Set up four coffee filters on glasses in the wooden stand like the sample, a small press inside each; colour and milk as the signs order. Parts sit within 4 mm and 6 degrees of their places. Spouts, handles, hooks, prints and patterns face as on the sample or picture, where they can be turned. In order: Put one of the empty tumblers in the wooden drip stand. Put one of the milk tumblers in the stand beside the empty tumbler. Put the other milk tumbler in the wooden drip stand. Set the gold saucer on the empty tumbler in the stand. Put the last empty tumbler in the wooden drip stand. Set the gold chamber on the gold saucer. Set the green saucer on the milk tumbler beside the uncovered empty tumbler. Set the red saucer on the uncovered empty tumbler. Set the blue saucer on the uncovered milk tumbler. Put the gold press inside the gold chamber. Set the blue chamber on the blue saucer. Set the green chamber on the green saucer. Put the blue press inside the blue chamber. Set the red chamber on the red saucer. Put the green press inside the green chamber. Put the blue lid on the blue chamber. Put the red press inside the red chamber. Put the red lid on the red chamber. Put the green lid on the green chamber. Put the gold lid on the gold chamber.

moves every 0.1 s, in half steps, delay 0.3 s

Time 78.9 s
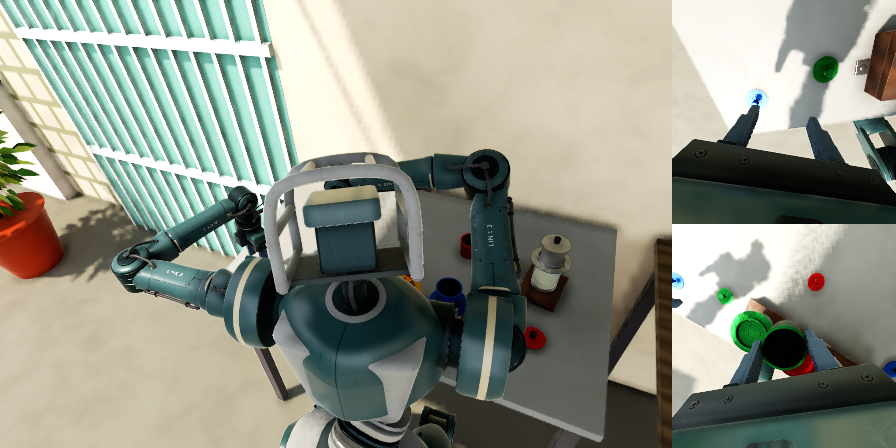C543 R481695441495599515595500530057e555631413 L415723457496600494565499424067e366669406

R487506496
hold
hold
hold
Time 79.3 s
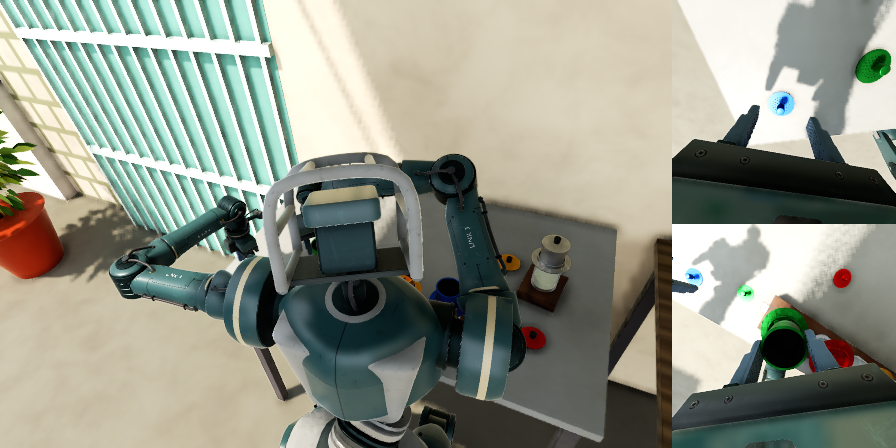C543 R467698439495599515595500531057e543632414 L405733462495600495565499424067e365670403

L500500500
R500502502 L500502500500500500460
R500510502 L496510501498498502460
R500518502500498500500 L494518499498498502461
R500522500 L496524499
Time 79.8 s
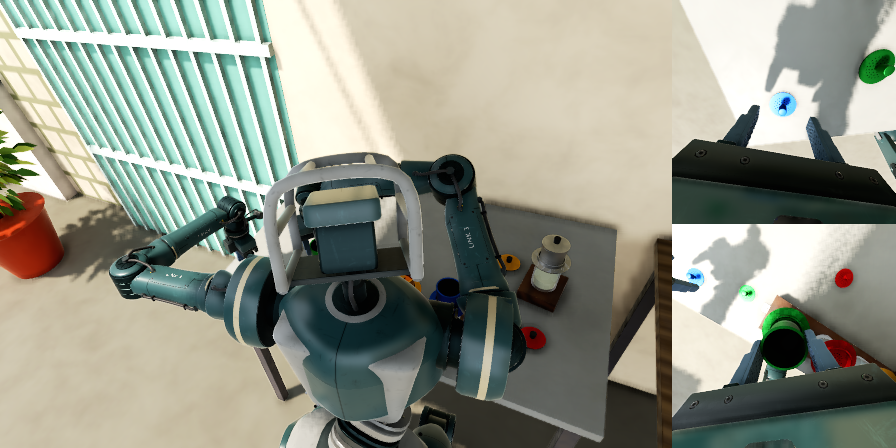C543 R467698439494599515595501530057e542632414 L404733462495600495565500424067e365670403

R500522500 L498524498
R500518500 L498520500
R500512500 L498514500
R500506500 L500508500
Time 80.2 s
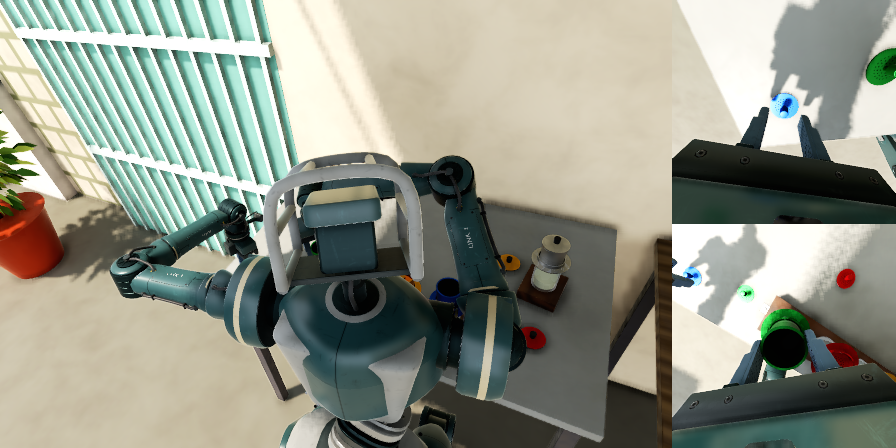C543 R467701439494599515595501531057e542634414 L404736462494600494566500425037e365670404

hold
hold
hold
R500502500500500500515 L500498500500500500483
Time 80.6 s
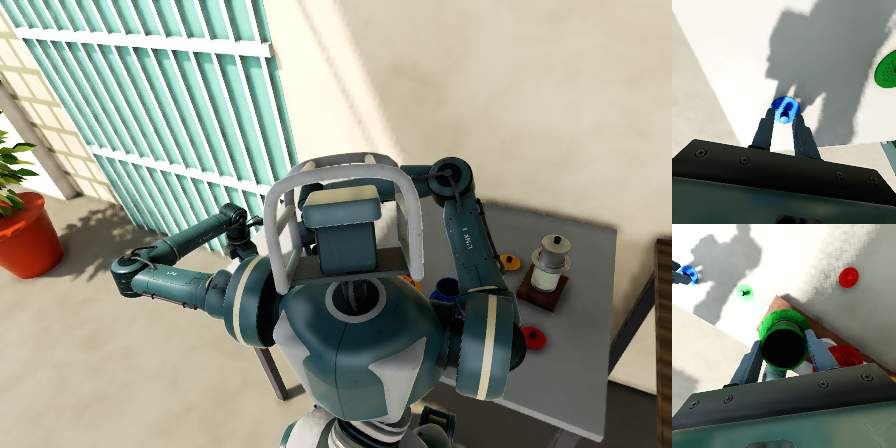C543 R467703439494599515595501531057e542635415 L403739462494600494566500425025e366670404

hold
hold
hold
hold
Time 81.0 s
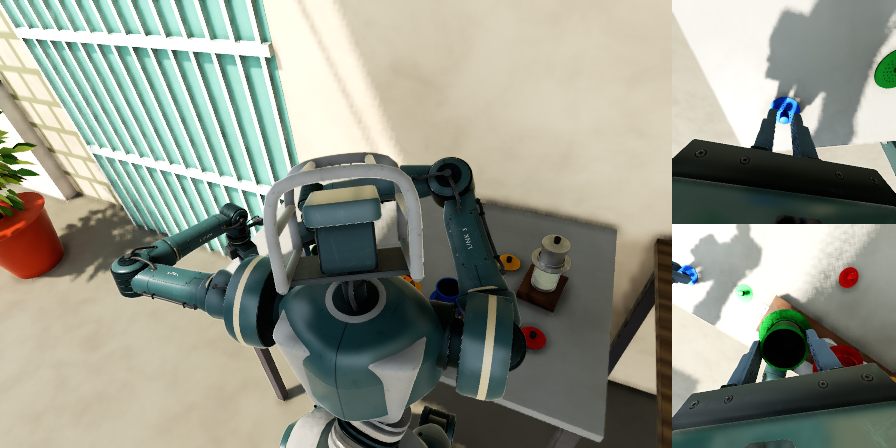C543 R467703439494599515595501531065e542635415 L403739462494600494566500425017e366670404

L500500500500500500496
R500494500 L500492500
R500484500 L502474500
R502470500 L506446497
R504456499 L511420494
R513456504 L523402490
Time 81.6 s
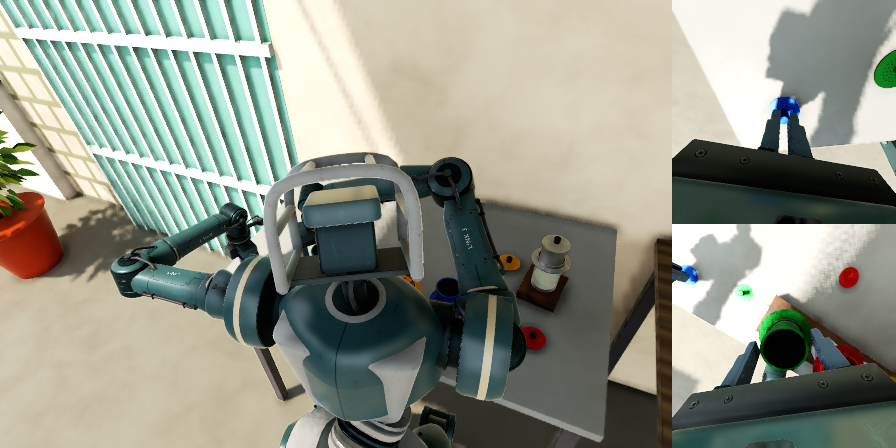C543 R467704439494599515595501531072e542635415 L403739462494600494566500425012e366670404

R530466509500500498500 L538396483
R551480515498500498500 L553400477
R568490519 L564408471498498498500
R579500521496500499500 L577420466
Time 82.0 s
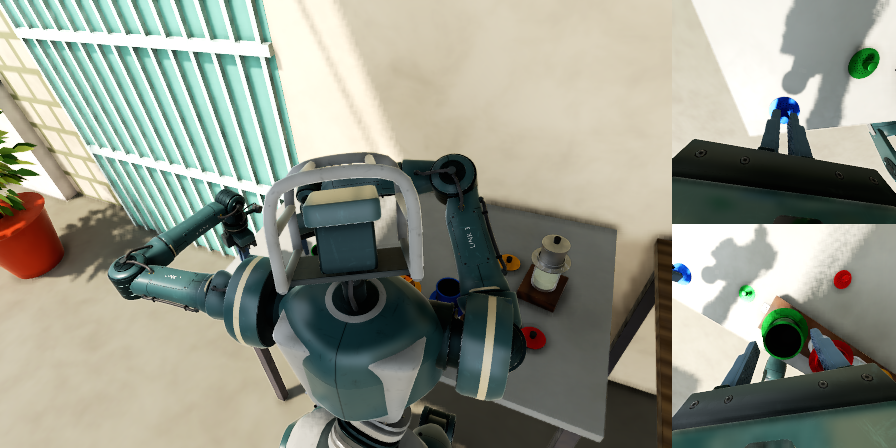C543 R467697439494599515595501531072e544632413 L405726461494600495566500425012e365670403

R583506522496502499500 L585430463e522462545
R583510522496502499500 L592442460e527452550
R583514522496500499500 L596450457500500500500e534446553
R583518522 L600460454e542440556
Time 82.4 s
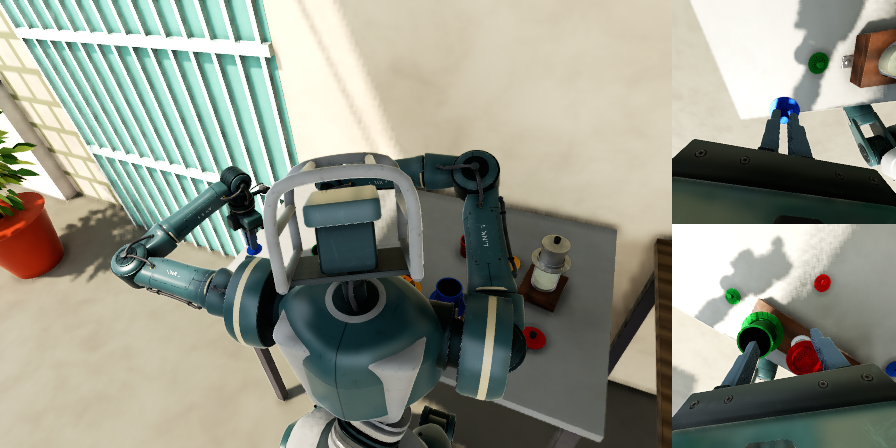C543 R481693443495599514595500531072e555631413 L419704455495600494567499425012e367666409

R583518522496500499500 L604466455
R583520522495500497500 L606472455
R581522522 L608478455
R581524520498500498500 L608484455e583432555
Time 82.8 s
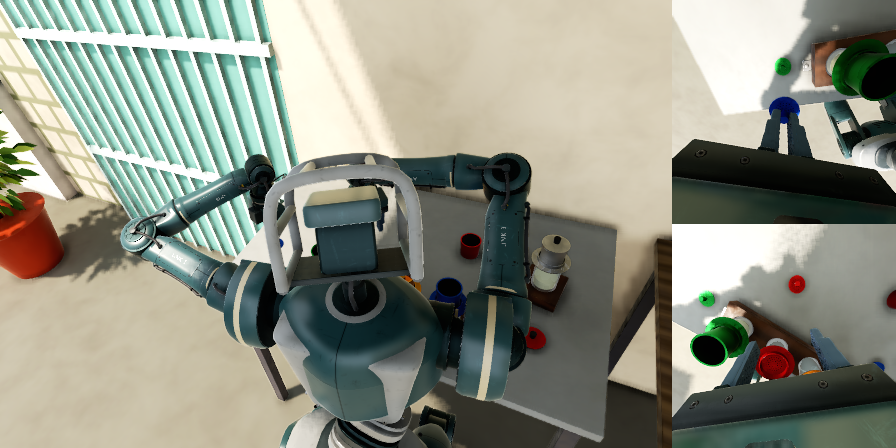C543 R496695447496599511595501531072e569634411 L435694447494600494566500425012e374655420

R581526520496500499500 L610488454e592432549
R581526522 L610490454e601436543
R579528523498502498500 L612492454
R579528523498502498500 L612496454
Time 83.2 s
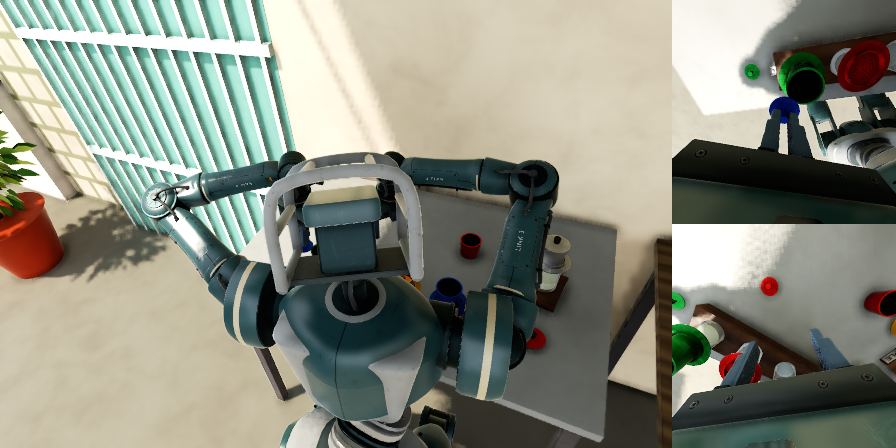C543 R513700451497600509595500531072e581638408 L457688437494600494566500425012e389641432

R579530521496500499500 L612500454
R579532521496500499500e532518484 L612502454
R577534521498500498500 L614504454
R577534521498500498500 L614506454e625474496
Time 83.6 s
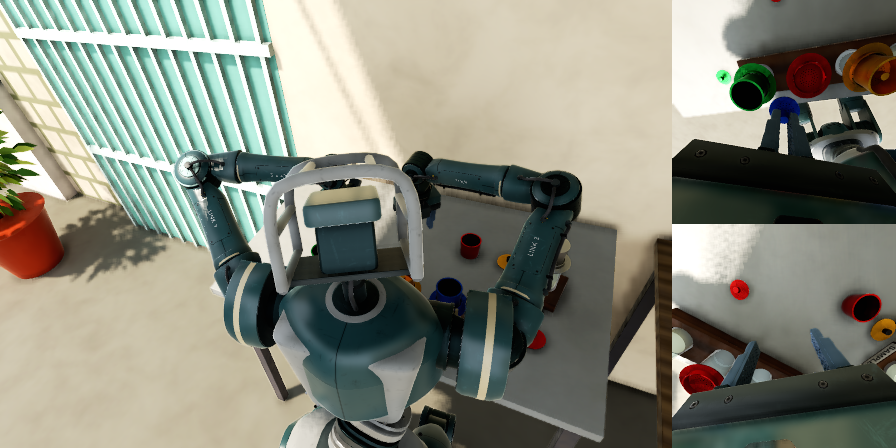C543 R532706456498600506595500530072e591643405 L482686426494600494566500425012e412629440

R577536521498500498500 L612508456
R576536519496500499500 L612510456500500498500
R574538520 L614512454
R570538518498500498500 L610512454
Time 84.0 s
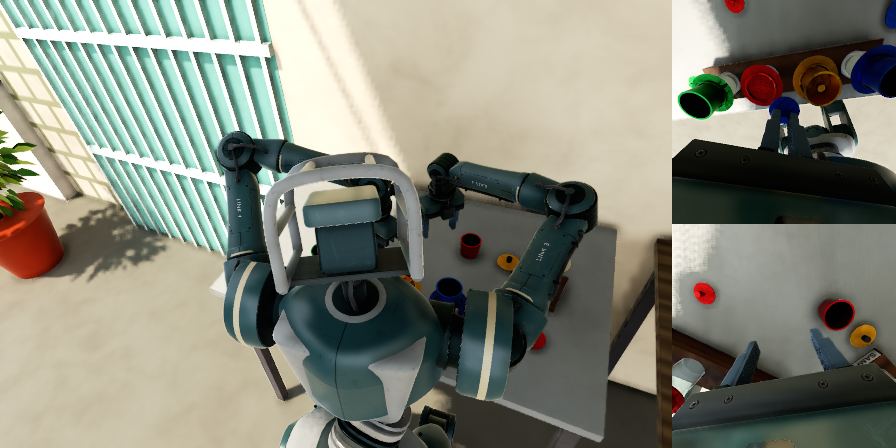C543 R548713460498600504595501531072e597647401 L505686416493600494566500425012e437622441

R560536516498500498500 L605514459
R545528512 L590512466
R532522511500500498500 L567510474
R519512507 L540506485
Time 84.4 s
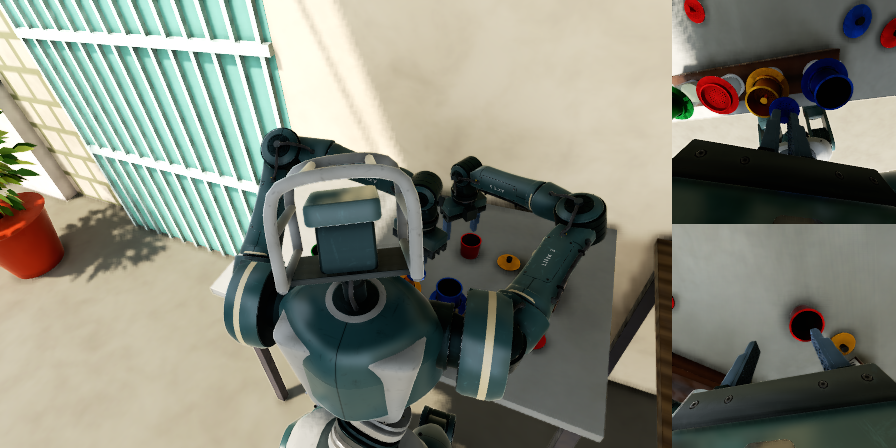C543 R564721464499600501595501531072e602653399 L527688406493600493566500425012e462621437

R507506503 L517504495
hold
hold
hold
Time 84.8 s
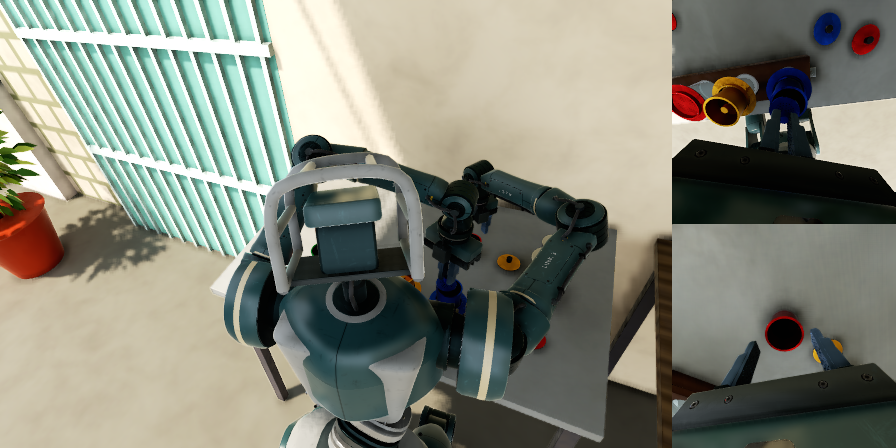C543 R571726466500600500595500531072e603656399 L541690400494600493566499425012e476624431

R500512500498500500500 L502516502498502502500
R498526500 L504532501
R498538500 L504546501
R500536500 L502546502
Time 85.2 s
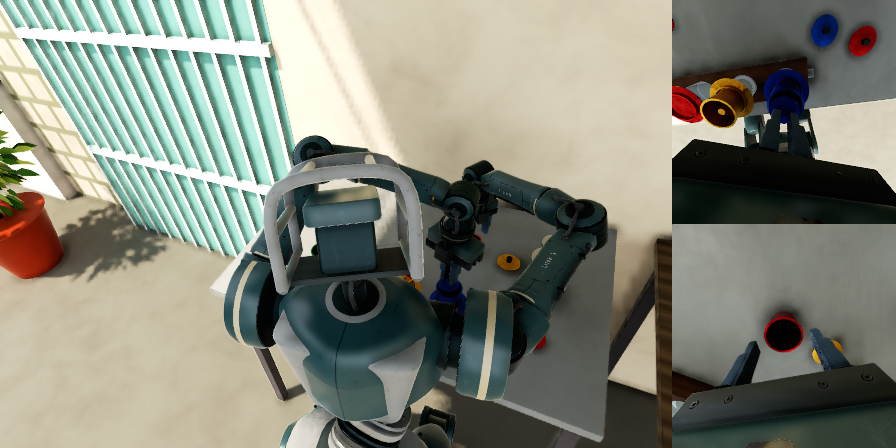C543 R571726466500600500595500531072e603656399 L541691400494600493566499425012e476624431

R500528500 L500538500
R500520500 L500526500
R500510500
L500504500
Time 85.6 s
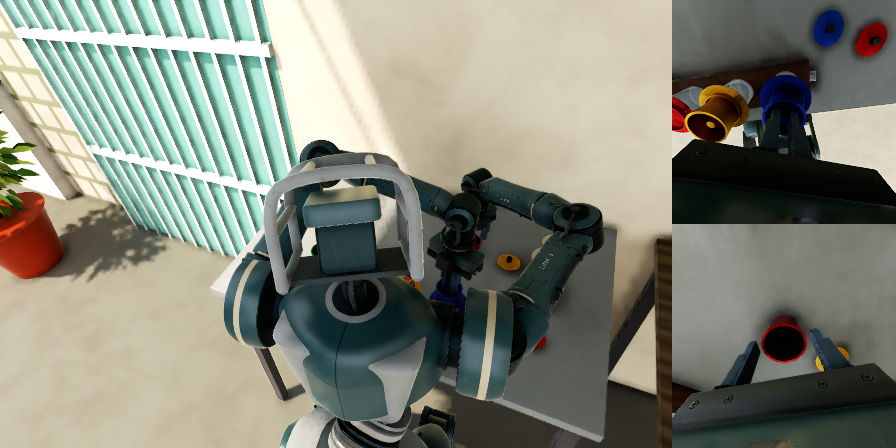C543 R571732466500600500595500531072e602659400 L542699400493599492566499425012e479628432

hold
hold
R500500500500500500480 L500502500500500500510
L500502500500500500504
hold
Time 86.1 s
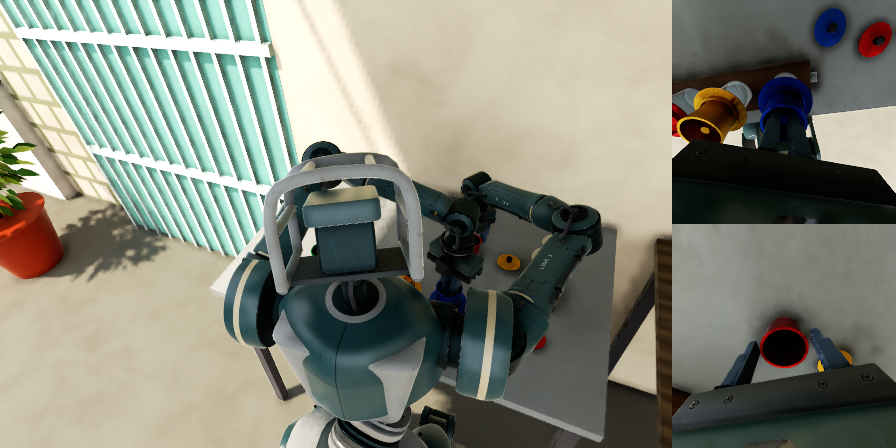C543 R571735466500600500595500531072e602661400 L542702400493599493566499425012e479629433

hold
hold
hold
R500492500500500500494 L500490502
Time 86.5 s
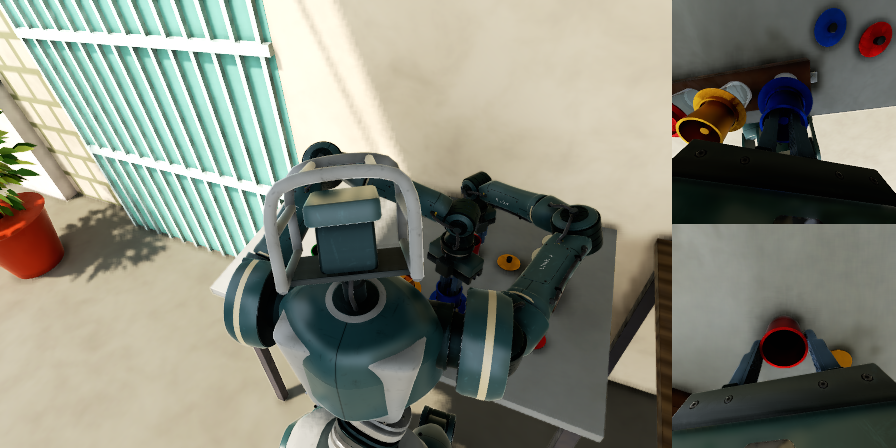C543 R571735466500600500595500531057e602661400 L542702400493599493566499425016e479629433

R498480498 L500476500
R490462490 L492464503
R477448476500502500500e506464487 L479458510e472476501
R463440464 L455462522502502500500
R455436453 L431472536502502498500
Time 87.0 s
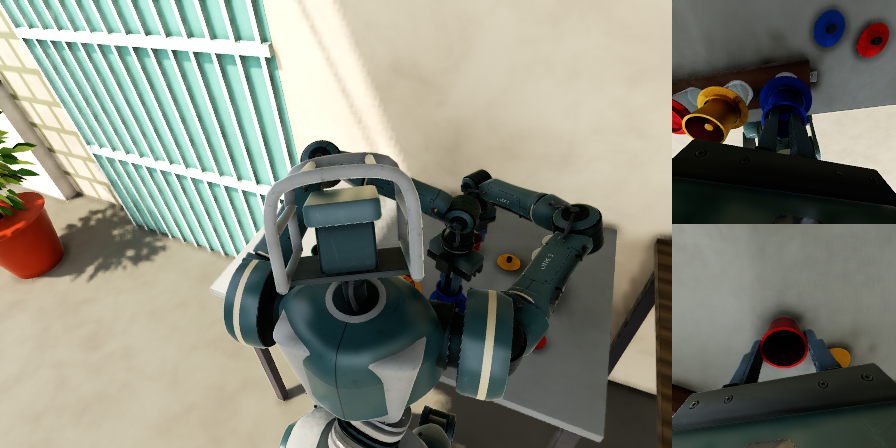C543 R571733466500600500595500531057e602660400 L542700400493599493566499425016e479628432

R450436448 L416480545502502498500
R446436446 L409486548502502498500
R446438446498502500500 L405490549502502498500
R446440446 L403492549502500498500
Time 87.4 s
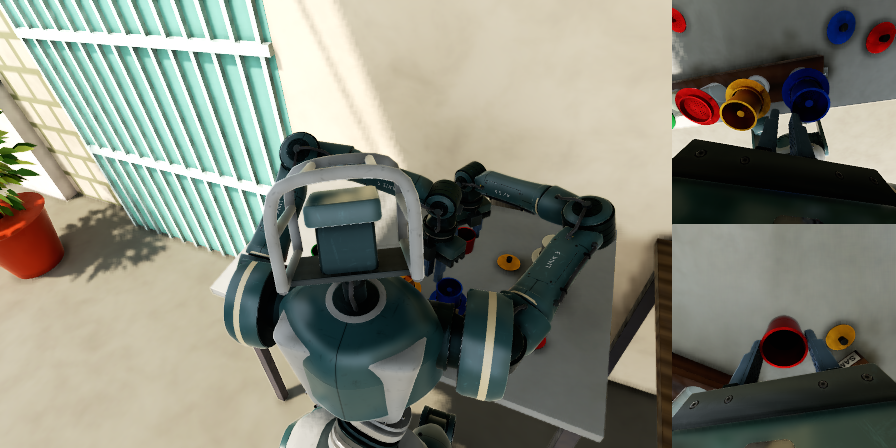C543 R564722459500600500595500530057e604652397 L534693405494600494565499424016e469623435

R446442445 L405494549504500499500
R445440443 L405496551504502499500
R445440443e488458490 L407498551502502498500e388514499
R446444445500502500500e484456491 L405498549502502498500
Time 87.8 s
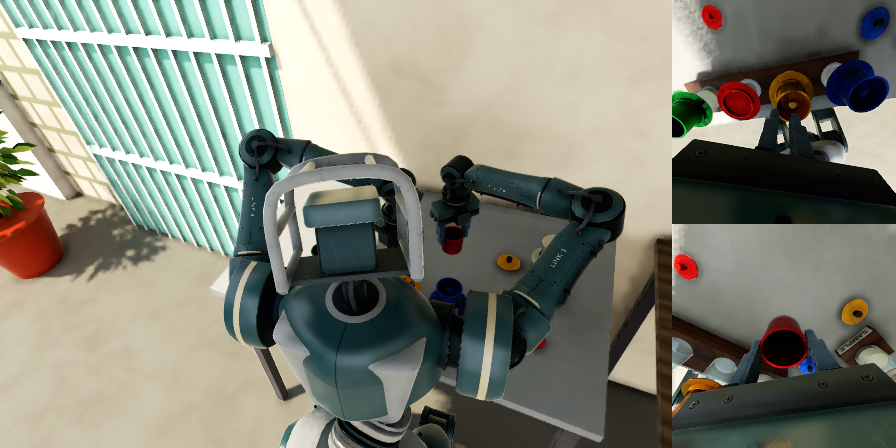C543 R553709448500600500596500529057e604645394 L514690415497600495564498424016e446623441

R443444443 L405498549
R443446441 L405502549504502499500
R446450445 L409504548504502497500
R448458448498502500500 L415506545
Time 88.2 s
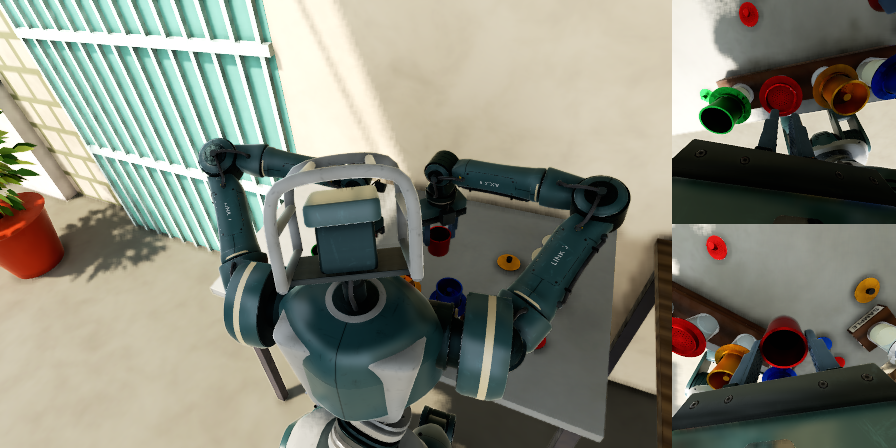C543 R540695435500600500596500528057e602636391 L492690427499600497563499423016e423626442

R456468457 L432508538502500500500
R468482469 L452510527502500500500
R482494481 L472508515
hold
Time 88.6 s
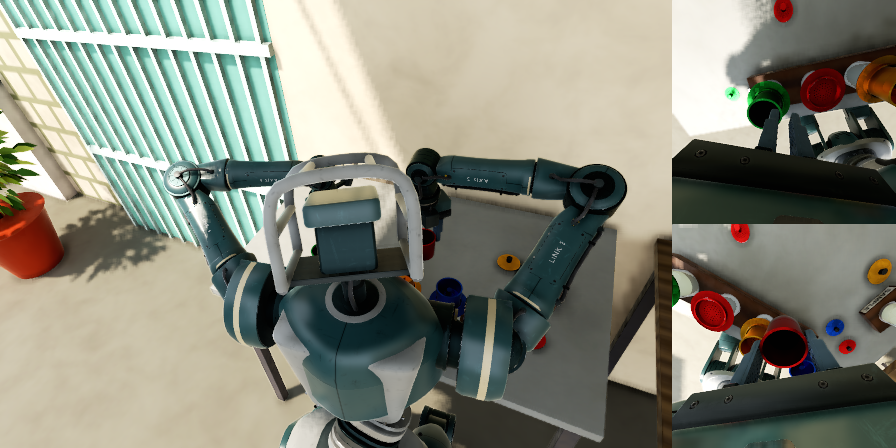C543 R529685424500600499596500527057e597629391 L474691437501600499563499422016e401635438

R498500498 L498500502
hold
hold
B500502499
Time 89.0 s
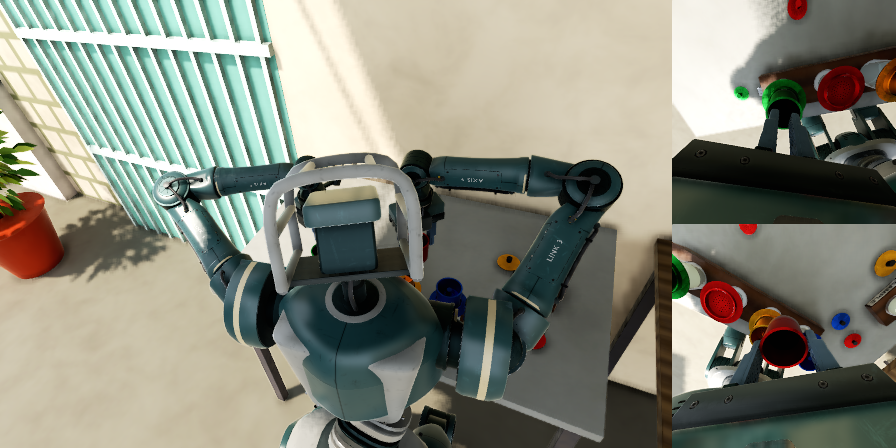C543 R526684420500600499596500527057e595627391 L469692440501600500563499422016e393640435

B499506497
B499511494
B498517491
B498523488
B497528485
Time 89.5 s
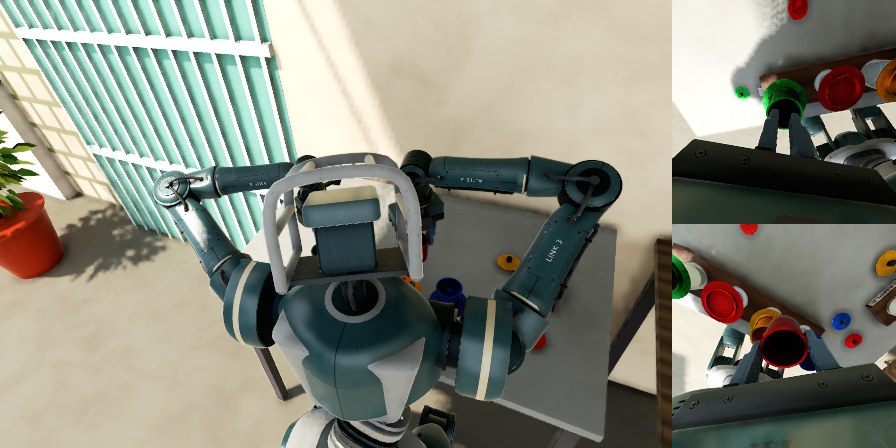C543 R525684420500600499596501527057e594627391 L468692440501600500562499422016e393639435

B497532483
B496534482
B496536481
B496537480
